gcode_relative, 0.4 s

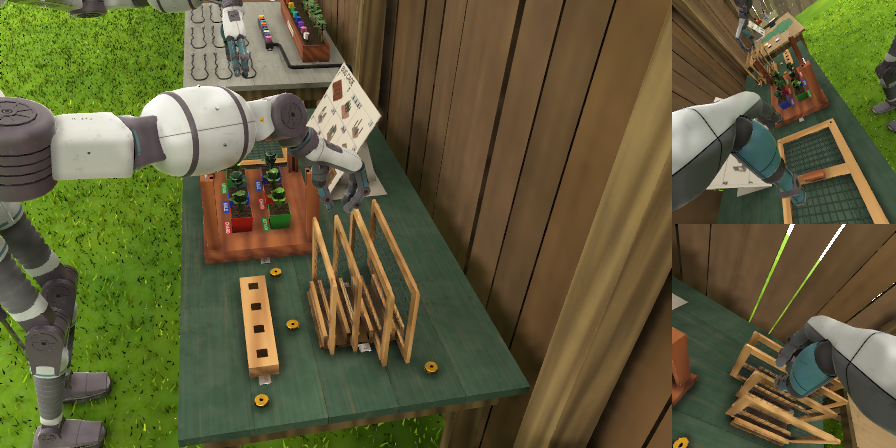R 807 -373 266, 6 1 -100, 100 0 6, 15, tips 22 41 153, 34 76 154, 9 76 155. L 641 455 276, 0 0 -100, -17 99 0, 119, tips 22 14 152, 30 -130 154, 6 -130 154. Base. Camera 570 -1377 939, 18 79 -58, 98 -20 3

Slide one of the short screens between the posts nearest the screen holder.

T1 G91 G1 X2.8 Y-63.1 Z-13.8 A-0.3 B-0.5 C0.1 S14.5
